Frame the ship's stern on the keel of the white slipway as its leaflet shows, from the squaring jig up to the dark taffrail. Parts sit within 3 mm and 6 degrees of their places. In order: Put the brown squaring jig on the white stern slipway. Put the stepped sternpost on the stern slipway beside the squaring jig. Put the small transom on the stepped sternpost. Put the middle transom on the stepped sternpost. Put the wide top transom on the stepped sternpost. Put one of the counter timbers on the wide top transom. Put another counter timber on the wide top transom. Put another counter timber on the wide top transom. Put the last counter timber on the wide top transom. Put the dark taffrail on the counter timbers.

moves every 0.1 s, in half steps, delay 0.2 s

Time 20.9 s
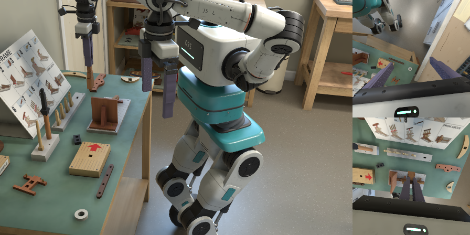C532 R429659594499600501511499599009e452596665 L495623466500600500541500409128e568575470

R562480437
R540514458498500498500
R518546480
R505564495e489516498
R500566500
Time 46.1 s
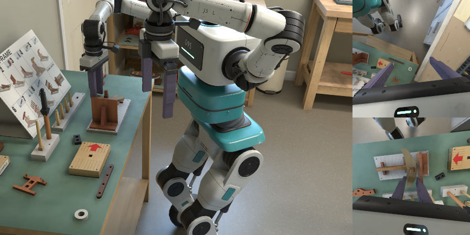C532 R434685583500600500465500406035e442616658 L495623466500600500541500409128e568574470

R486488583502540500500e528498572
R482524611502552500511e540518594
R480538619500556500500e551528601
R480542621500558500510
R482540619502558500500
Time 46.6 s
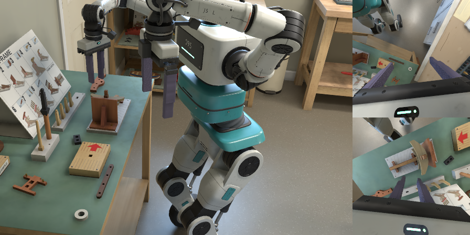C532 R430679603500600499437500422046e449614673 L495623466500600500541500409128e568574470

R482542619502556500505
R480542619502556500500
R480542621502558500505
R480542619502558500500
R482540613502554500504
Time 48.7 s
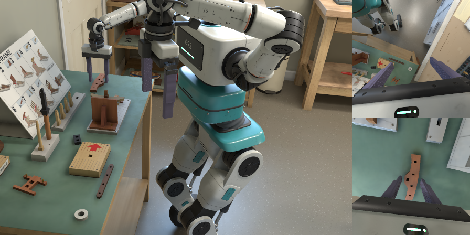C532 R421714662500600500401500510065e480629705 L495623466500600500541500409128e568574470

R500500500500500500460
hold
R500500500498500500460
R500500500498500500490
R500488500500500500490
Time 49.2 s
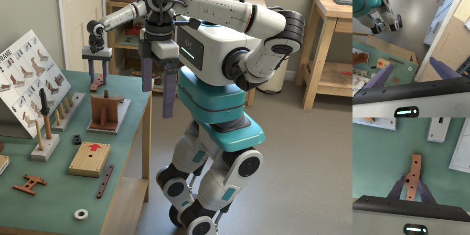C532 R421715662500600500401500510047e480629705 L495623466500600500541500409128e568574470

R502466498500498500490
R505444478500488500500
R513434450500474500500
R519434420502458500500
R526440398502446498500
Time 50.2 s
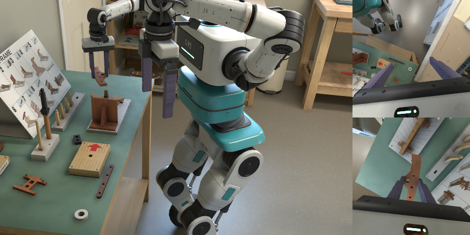C532 R429690630500600501412500453047e464623694 L495623466500600500541500409128e568574470

R529448385500438500500e438452416
R529450385500438500500
R531456382498438498500
R530470387498440498500
R526486396498446500500
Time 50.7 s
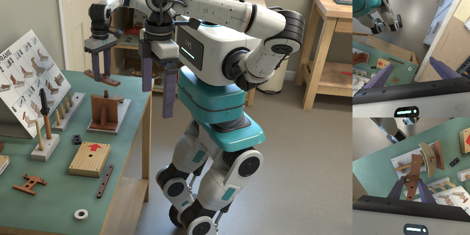C532 R437676599500600501453501412047e448611669 L495623466500600500541500409128e568574470

R519502422498460500500
R511520457498478500500
R504522483498490500500
R501512496
hold
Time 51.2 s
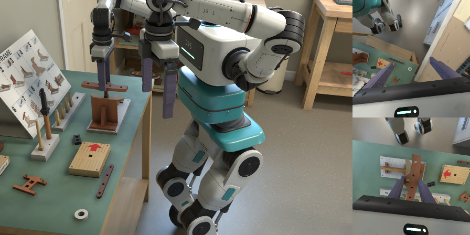C532 R443675578500600501488501401047e442610653 L495623465500600500541500409128e568574470

hold
hold
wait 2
R498500500
hold
hold
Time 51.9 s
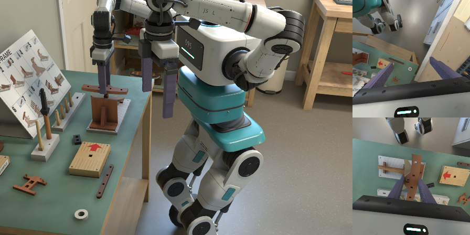C532 R443677578500600500489500401047e442611653 L495623466500600500541500409128e568574470

hold
R500502500
R500506500
R502510500
R502510500
R500510500e500498502
R500510500
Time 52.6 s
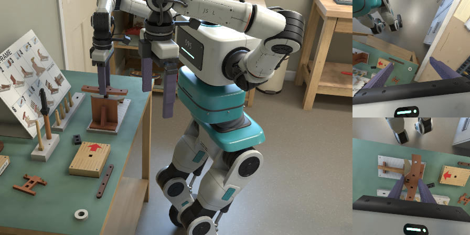C532 R443678578500600500489500401047e442612653 L495623466500600500541500409128e568574470

R500510500
R500512500
R500510500
R500510500
R500510500
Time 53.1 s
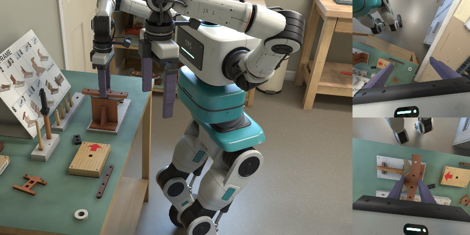C532 R443682578500600500489500401047e441612653 L495623466500600500541500409128e568574470

R500512500
R500508500
hold
hold
R500500500
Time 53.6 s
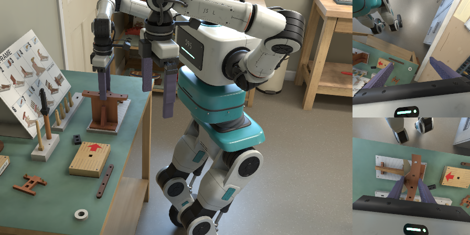C532 R443683578500600500489500401047e441613653 L495623466500600500541500409128e568574470

hold
hold
hold
R500500500500500500515
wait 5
R500494500
R500476500
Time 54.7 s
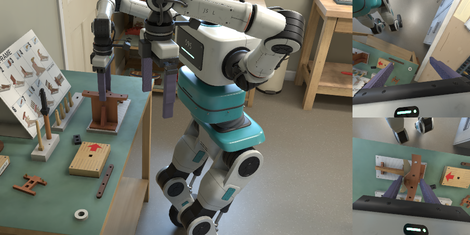C532 R443683578500600500489500401062e441613653 L495623466500600500541500409128e568574470

R498452502500502500500
R493430506500508500500
R482428510500520500493
R465456518500538500500
R451484527500554500487
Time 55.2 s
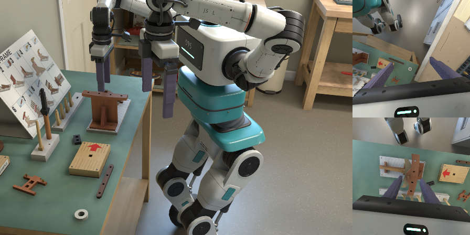C532 R442672579500600500485500401062e442609654 L495623466500600500541500409128e568574470

R445498531500560500500e507496523
R445500531500562500491e506496519
R445500531500562500500e506498517
R443500531500562500494
R443500531500562500500
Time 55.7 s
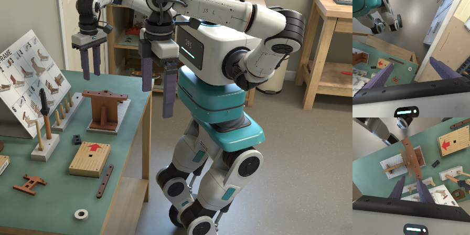C532 R428668586500600500438500422042e444607659 L495623466500600500541500409128e568574470

R445500531500562500494
R445502531500562502500
R445514531502560502500
R445540529500560500500
R450566526500554500500
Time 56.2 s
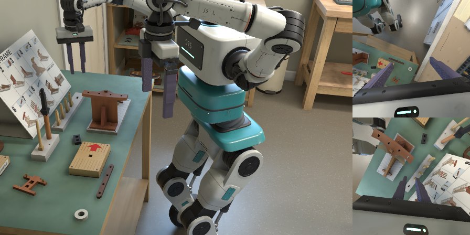C532 R412669595500600500403500476030e445609662 L495623466500600500541500409128e568574470

R462582523500542502500e497524507
R474578514500528502497
R487556507500514502497
R496536501500504502497
R500516500
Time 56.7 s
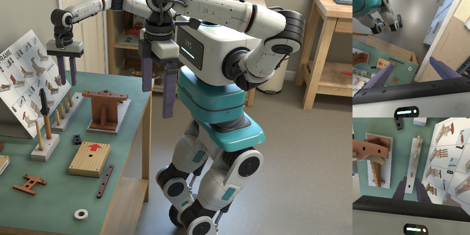C532 R403687600500600500401500510029e444615663 L495623466500600500541500409128e568574470

hold
hold
hold
hold
R500520500
R500542500
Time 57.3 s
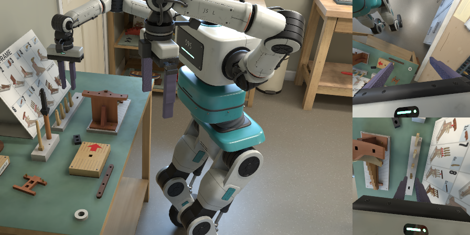C532 R403689600500600500401500511027e444616663 L495623466500600500541500409128e568574470

R500552500
R500546500
R500536500
R500524500498500500473
R500512500
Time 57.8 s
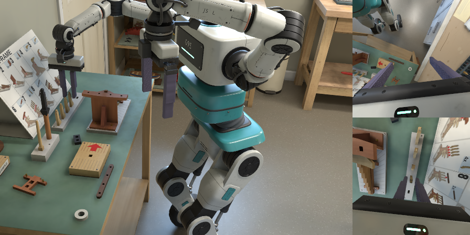C532 R403700600500600500401500510027e443620662 L495623466500600500541500409128e568574470

hold
hold
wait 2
R500496500
R500478500
R502454498
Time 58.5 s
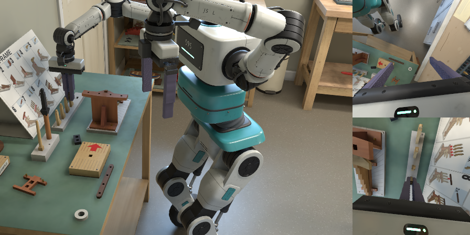C532 R403702600500600500401500510008e443621663 L495623466500600500541500409128e568574470

R516432490
R535420482
R559420470e505460497
R579424460e507456494
R588426456
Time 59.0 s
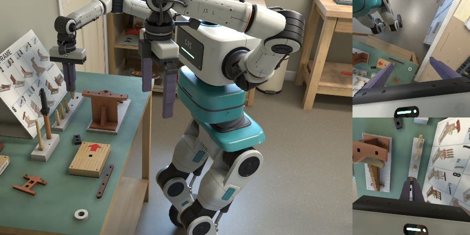C532 R406689598499600499401499510008e444616664 L495623466500600500541500409128e568574470

R590426453
R592428453
R596436452
R603460446
R606484443
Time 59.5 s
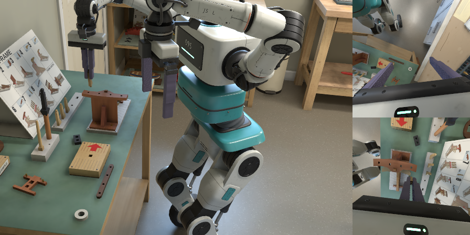C532 R429668586499600500401499510008e445605660 L495623466500600500541500409128e568574470

R597502449e499474449
R583514457e500480453
R551524472
R524526486
R507518496
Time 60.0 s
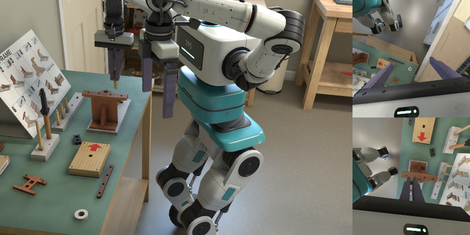C532 R455664573499600500401499510008e445597647 L495623466500600500541500409128e568574470

hold
hold
hold
R498504500
R498508500
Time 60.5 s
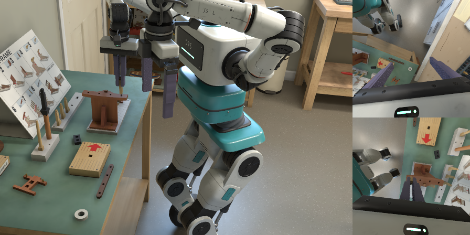C532 R458668571500600500401500510008e445598645 L495623466500600500541500409128e568574470

R498510500
R500510500
R500510500
R500510500
R500510500
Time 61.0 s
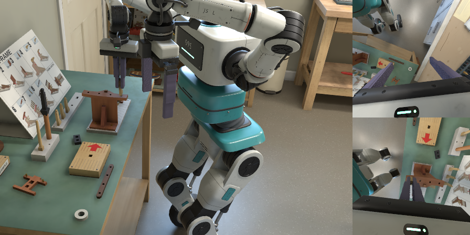C532 R458670571500600500401500510008e444599645 L495623466500600500541500409128e568574470

R500510500
R500508500
hold
hold
R500502500500500500516
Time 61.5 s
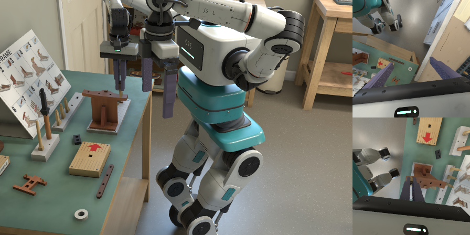C532 R458672571500600500401500510008e444600645 L495623466500600500541500409128e568574470

hold
hold
hold
hold
hold
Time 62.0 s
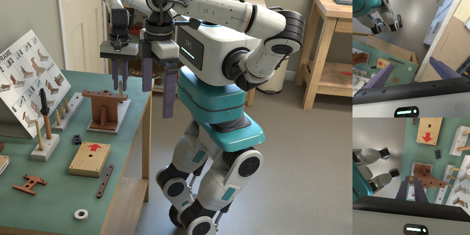C532 R458672571500600500401500510024e444600645 L495623466500600500541500409128e568574470

R500488500
R500466500
R498442500
R498424500
R479424507
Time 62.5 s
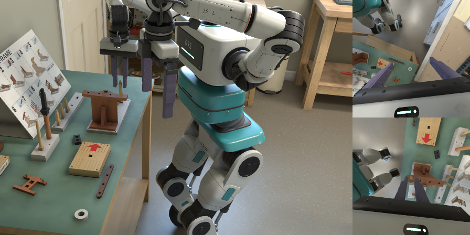C532 R458665571500600499401500510024e445598646 L495623466500600500541500409128e568574470

R446440516e510484516
R415464525502500500503e503500524
R394488532e497514523
R387512534500500500504e493526522
R387532534e492530518
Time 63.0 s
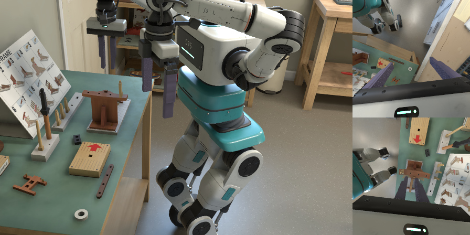C532 R445652575500600500401500510024e447595649 L495623466500600500541500409128e568574470

R394552532
R406574527
R415588525
R421594522
R430592518
